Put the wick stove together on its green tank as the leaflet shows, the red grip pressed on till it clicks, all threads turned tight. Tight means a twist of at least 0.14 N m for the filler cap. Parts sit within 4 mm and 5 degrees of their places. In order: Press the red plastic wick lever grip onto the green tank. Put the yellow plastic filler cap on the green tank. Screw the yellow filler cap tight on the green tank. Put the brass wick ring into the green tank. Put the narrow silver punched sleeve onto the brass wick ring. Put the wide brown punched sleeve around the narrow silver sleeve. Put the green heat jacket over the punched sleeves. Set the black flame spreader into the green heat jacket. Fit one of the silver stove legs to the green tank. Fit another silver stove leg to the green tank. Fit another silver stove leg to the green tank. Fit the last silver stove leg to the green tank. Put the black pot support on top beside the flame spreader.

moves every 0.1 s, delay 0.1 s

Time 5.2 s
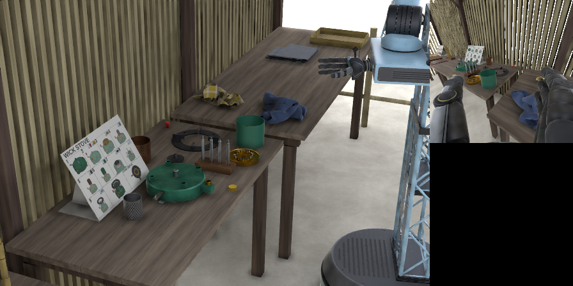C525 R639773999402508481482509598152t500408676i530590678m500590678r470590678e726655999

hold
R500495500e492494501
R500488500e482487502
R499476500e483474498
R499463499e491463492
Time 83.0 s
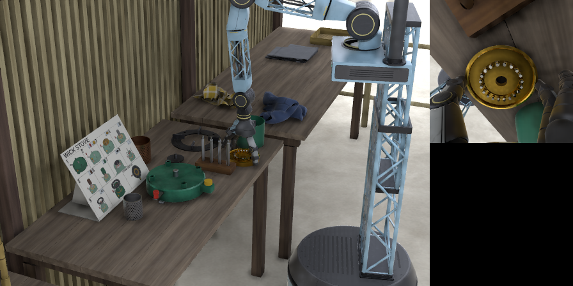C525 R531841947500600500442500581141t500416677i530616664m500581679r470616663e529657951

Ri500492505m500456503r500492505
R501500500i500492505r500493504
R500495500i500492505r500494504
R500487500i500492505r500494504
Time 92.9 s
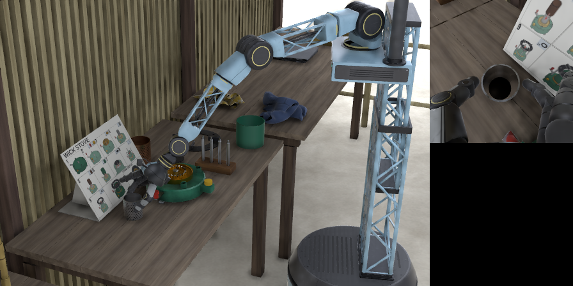C525 R419829825435572475464501593091t500441676i530624658m500555678r470625656e537697877

Rt500510500m500488500
Rt500510500m500489500
Rt500510500m500495500
Rt500502500i500501499m500496500r500499501
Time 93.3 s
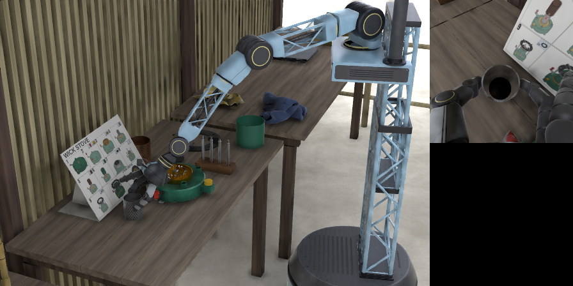C525 R419829825435572475464501593070t500451676i530624658m500544678r470625656e537697877

Rt500507499i500498502m500486498r500495504
Rt500513498i500494505m500476495r500493506
Rt500515497i500491507m500474494r500493506
Rt500517497i500491507m500474494r500492506
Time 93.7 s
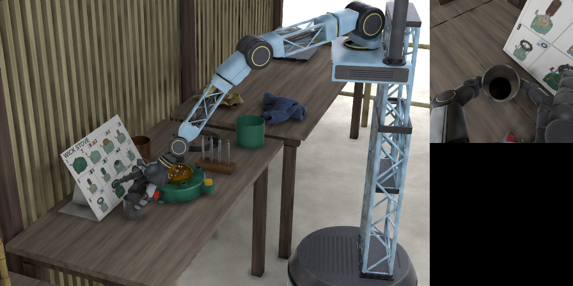C525 R419829825435572475464501593067t500452676i530620661m500542678r470620661e537697877

Ri500492506m500474494r500492506
Ri500492505r500492506
Ri500492505r500492505
R501499500i500493505r500492505
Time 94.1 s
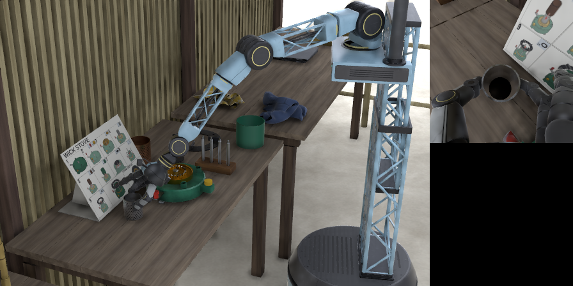C525 R419829825435572475464501593066t500453676i530609669m500542678r470612667e537697877

R501494500i500492505r500492505
R501486501i500494503r500492505
R502472504500501500500i500500499r500493504
R504459507i500500499r500496502
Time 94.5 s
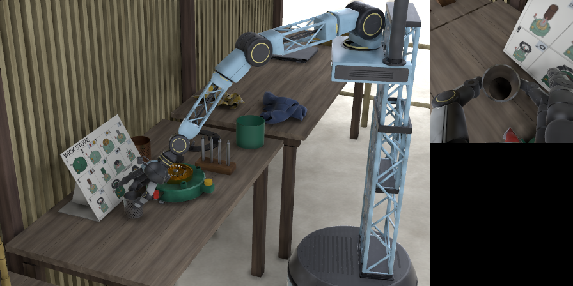C525 R419825825435572475464501593066t500453676i530601674m500542678r470602673e536694877

R509452514500501500500i500497501
R514453521500501500500i500494503r500499500
R520461530500502499500i500493503r500498501e497442518
R525471536501502499500e498449523
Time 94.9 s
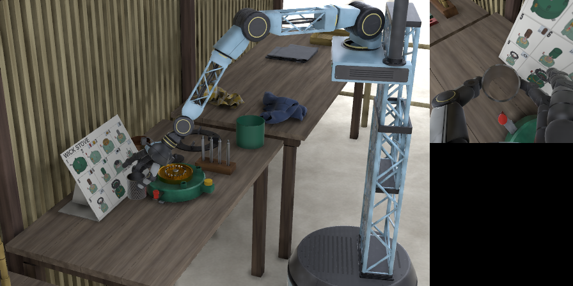C525 R424807832434571476466500594066t500453676i530598675m500542678r470598675e534671882

R529482541501502499500r500497501e497457531
R531489545500502499500e495466537
R532495547e495473538
R533499546500501500500e495480539
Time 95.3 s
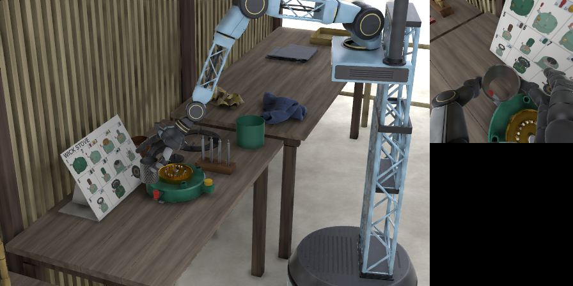C525 R436800849434572478469500595066t500453676i530595676m500542678r470595676e533653894

R533502546500502500500e495486538
R533505546e496489537
R531506544500502499500
R529509541
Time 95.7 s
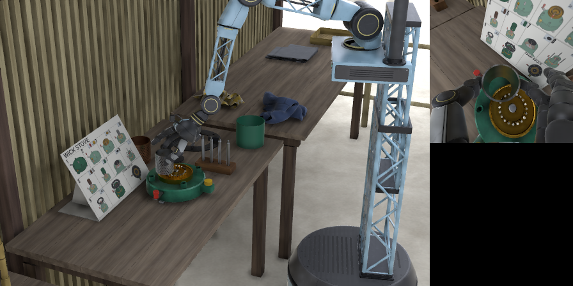C525 R450801868433572480471500596066t500453676i530595676m500542678r470595676e531646910

R521509530
R513508519
R507504508
R503501503500501500500
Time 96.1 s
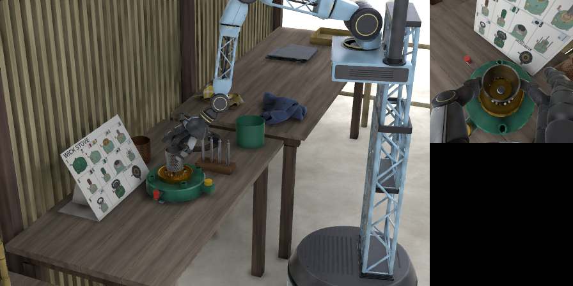C525 R458804879434572481472500596066t500453676i530595676m500542678r470595676e530645920

hold
hold
R500500500
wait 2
R500503500
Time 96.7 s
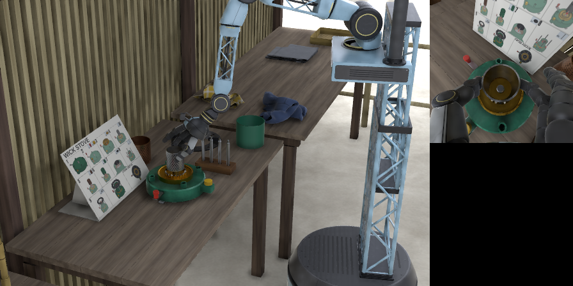C525 R458804880433572481473500596066t500453676i530595676m500542678r470595676e530646920

R500506501
R500508501
R500507500
R500508500
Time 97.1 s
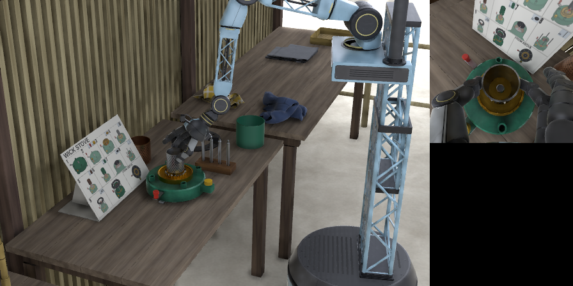C525 R458807880433572481473500596066t500453676i530595676m500542678r470595676e529648921

R500509500
R500509500
R500507500
R500503500
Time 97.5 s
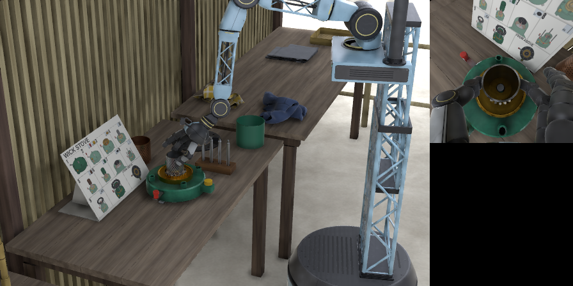C525 R458810880433572481473500596066t500453676i530595676m500542678r470595676e528651921

hold
R500501500
hold
Rt500513498m500480496
R500500500t500504499m500493499
R500499500t500499500m500500501
Rm500501500
Rt500499500
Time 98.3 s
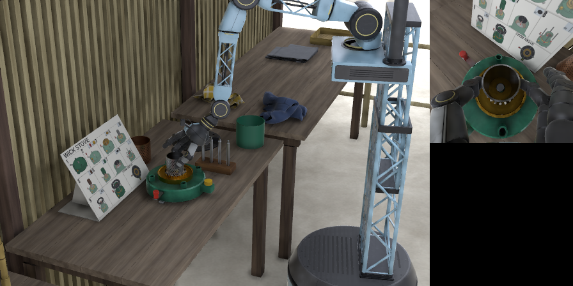C525 R458811880433572481473500596069t500451676i530595676m500544679r470595676e528652921

Rt500499500m500500499
Rt500497500m500502500
Rt500493500i500510495m500508500r500510495
Rt500489500i500517491m500512500r500519490
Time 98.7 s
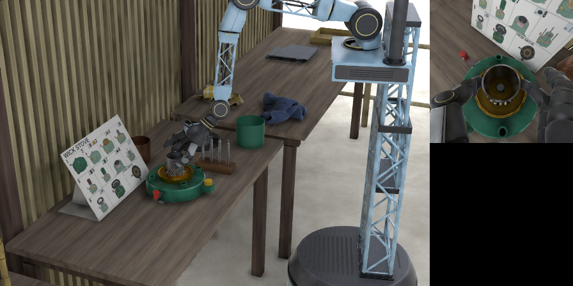C525 R458811880433572481473500596073t500450676i530595676m500546678r470595676e528652921

Rt500488500i500517491m500512500r500520488
Ri500516490m500509500r500516489
Ri500514490
R500495500t500499500i500511491
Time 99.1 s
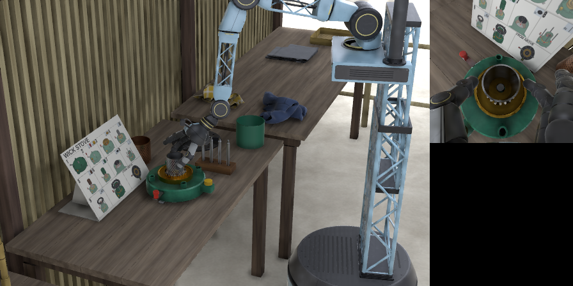C525 R458811880433572481473500596098t500438676i530614665m500559678r470614666e528652921

R500489501i500507494
R498479504i500504496
R495473510500501500500t500499500m500502500r500506495e506476505
R487475521500503500500t500495500m500505500r500505496e506478511
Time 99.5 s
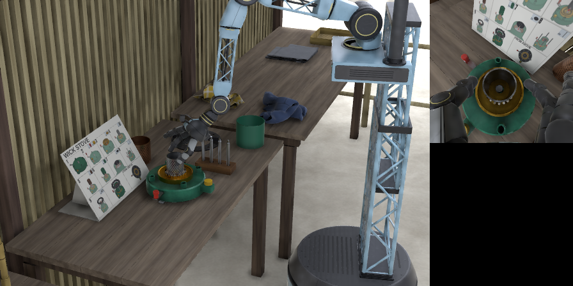C525 R458805881433572481473500596099t500438676i530624658m500560678r470615665e529648921

R480481531500504500500t500492500m500508500r500505496e504485518
R475489539500505500500t500490500m500510500r500505496e502493522
R473494543500505500500r500505496e500499523
R473498544500505500500r500505495e499503524
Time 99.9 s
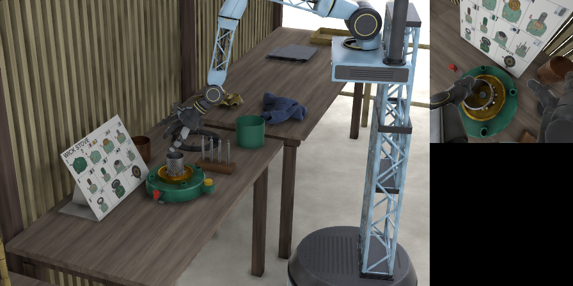C525 R449798894432572486479500598115t500430676i530624657m500568679r470620661e531641928

R472498544500506500500e499505523
R473501544500506500500r500504496e499507522
R474504543500506500500e498511520
R474508543500506500500e497515518
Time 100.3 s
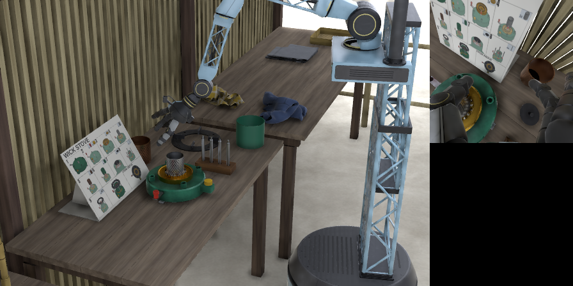C525 R438798913431572491487500599120t500427676i530625657m500571678r470621661e531643937

R474512542500506500500e496520517
R475517541500506500500r500505496e495526515
R475520539500506501500e495529513
R477524537500505501500e495533512
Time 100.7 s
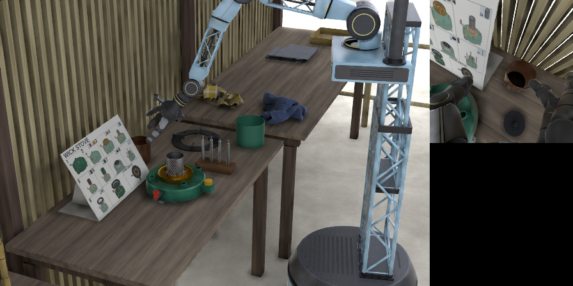C525 R427804931431572497496500600120t500427676i530625657m500571678r470623658e529651945

R479523534500505500500r500501499e496531509
R485518526500504500500e497525506
R491511516500503501500r500499501e498516502
R496505507e499508500
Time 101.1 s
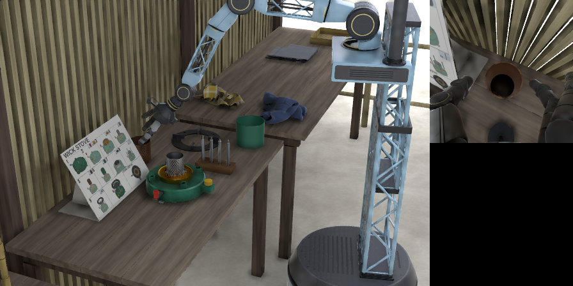C525 R419812943431572501502501600121t500427676i530625657m500571678r470625656e528664950

Re499504500
R500500500501500500500
hold
hold
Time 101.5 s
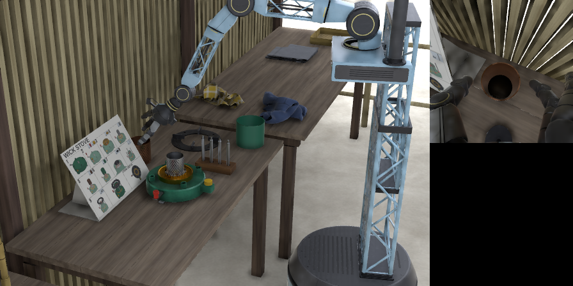C525 R418813944431572501502500600121t500427676i530625657m500571678r470625657e527666950

hold
R498503500
R495506500
R493513500
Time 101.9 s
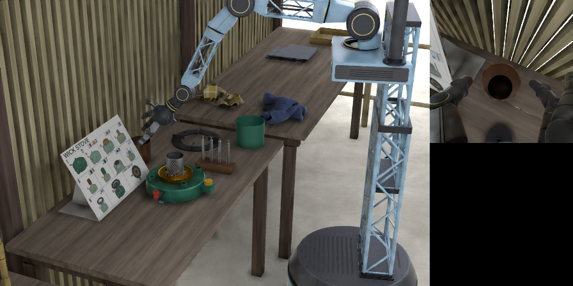C525 R418814944431572502502500600121t500427676i530625657m500571678r470625657e527666949

R491517500
R494520500
R497518500
R500514500
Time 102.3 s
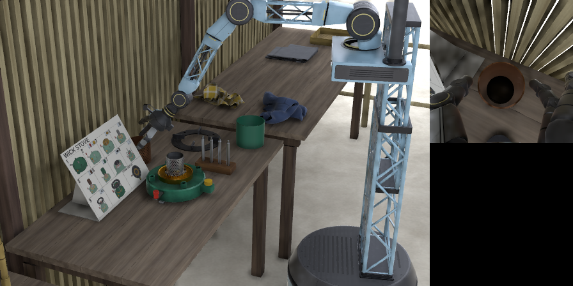C525 R414821944431572502502500600121t500427676i530625657m500571678r470625657e527674949

R500508500
R500504500
hold
hold
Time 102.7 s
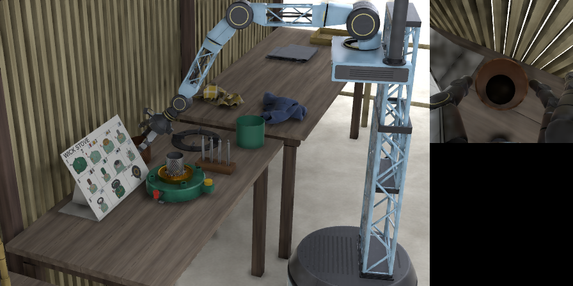C525 R414825944431572502502500600121t500427676i530625657m500571678r470625657e526679949

Rt500502500m500499500
Rt500505500m500496500
Rt500508500m500493500
Rt500511500m500490500
Rm500489500
Rt500507500m500489500
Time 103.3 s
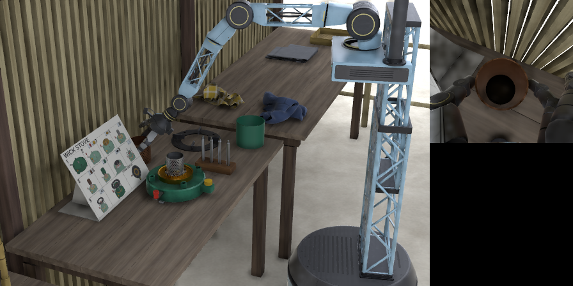C525 R414824944431572502502500600105t500435676i530625657m500563678r470625657e526679949

Rt500505500m500490500
Rt500499500m500500499
Rt500500501i500498502m500492500r500499501
Rt500507501i500494505m500483499r500495504
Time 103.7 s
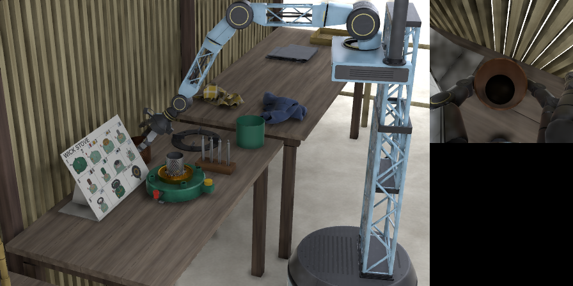C525 R414824944431572502502500600097t500437676i530625657m500558678r470625657e526679949

Rt500513500i500493506m500475498r500492507
Rt500514500i500492506m500478498r500492506
Rt500520499i500492506m500474497r500492506
Ri500492506r500492506
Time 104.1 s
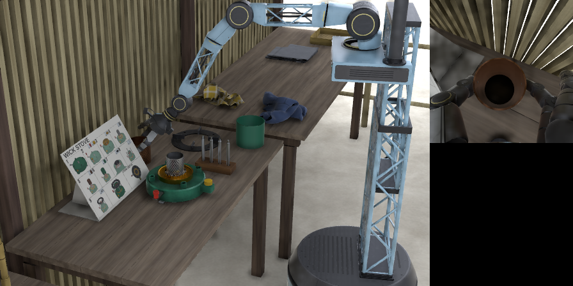C525 R414824944431572502502500600094t500437676i530617663m500554678r470617664e526679949

Ri500492505r500492505
R500499501t500518499i500492505r500492505
R500494500i500492505r500492505
R501487499i500492505m500473497r500492505
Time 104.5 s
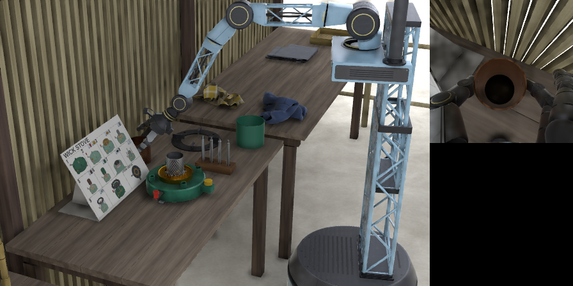C525 R414824944431572502502500600093t500438676i530607669m500555678r470607670e526679949

R503474496500499500500i500492505r500492505
R506462492500498500500i500491504r500495503
R510454486500497500500
R513452480500496500500
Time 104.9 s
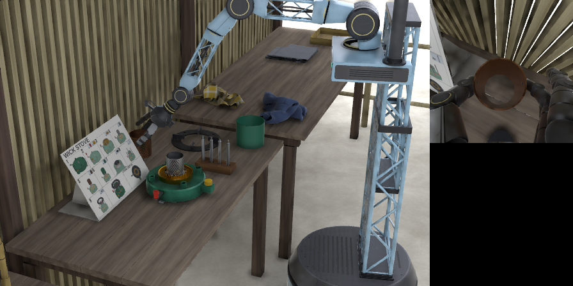C525 R416812942430572500501500600093t500438676i530597675m500555678r470599675e527669949

R515453477500496499500
R516454475500496499500
R518457473500495500500
R520461469500495500500
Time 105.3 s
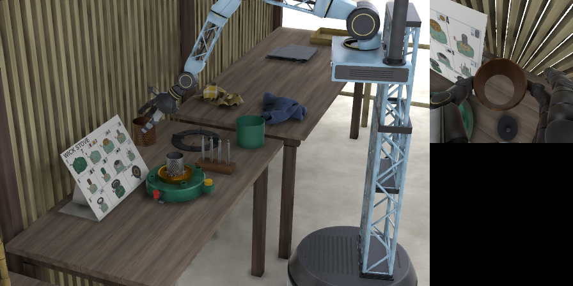C525 R423793932431572497495500600093t500438676i530595676m500555678r470599675e530648947

R523467465499495499500e511463486
R525473461499494499500e511467483
R528480459500494500500e510472482
R529485457500495500500
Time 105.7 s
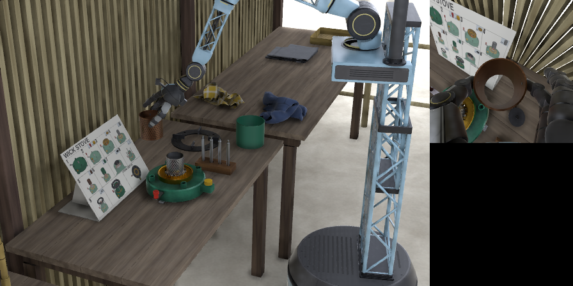C525 R433781918431572491487500599093t500438676i530595676m500555678r470599675e535632941

R530491456500495500500
R530495455500495499500
R530499456500495499500
R530502456500495500500
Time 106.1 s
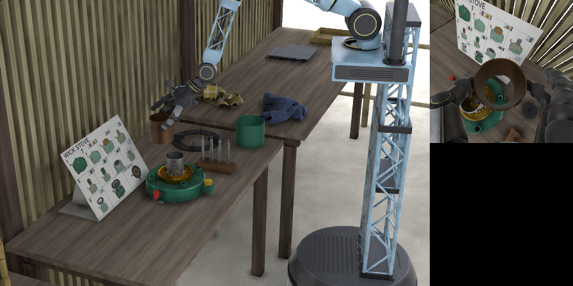C525 R445777899432572487481500598093t500438676i530595676m500555678r470599675e538625932

R529508459500495500500
R526511463499496500500
R518512474499497500500
R511510484500497500500
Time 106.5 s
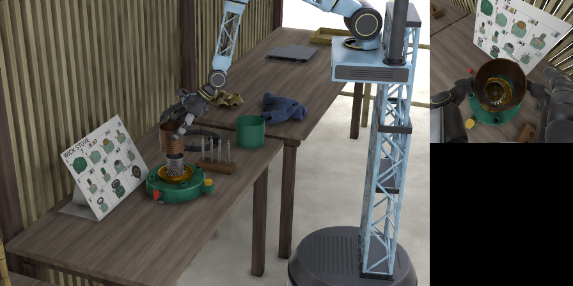C525 R456781882433572482474500597093t500438676i530595676m500555678r470599675e538624923

R505505493
R502501498
hold
hold
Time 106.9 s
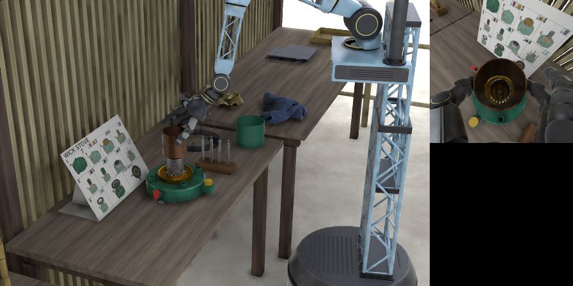C525 R458783880433572481472500596093t500438676i530595676m500555678r470599675e537626921

hold
R500503501
R500508502e497507499
R500512502e495511500
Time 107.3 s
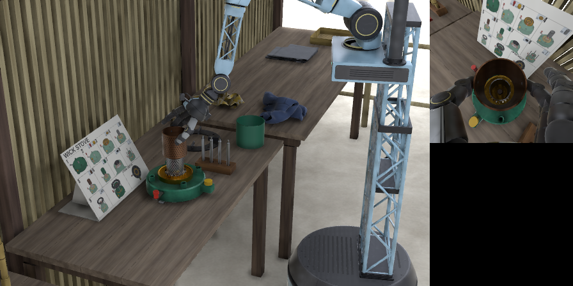C525 R458784880433572481472500596093t500438676i530595676m500555678r470599675e537626921

R500515501e494513499
R500522501e492519498
R500529500
R501533500
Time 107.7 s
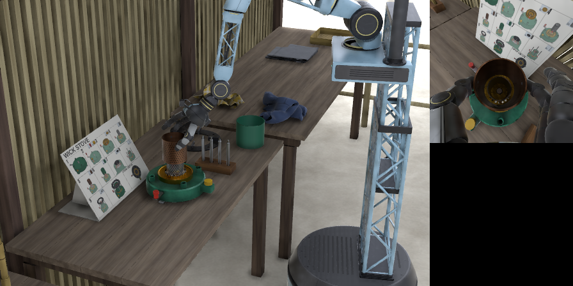C525 R458792880434572481472500596093t500438676i530595676m500555678r470599675e534632920

R501530500
R502524501
R500517501
R500513500
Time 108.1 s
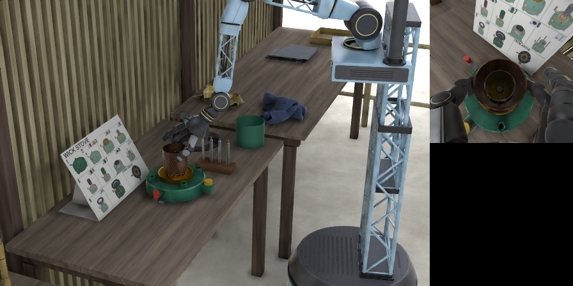C525 R458804880433572481472500596093t500438676i530595676m500555678r470599675e530644920

R501510500
R501505500
hold
hold
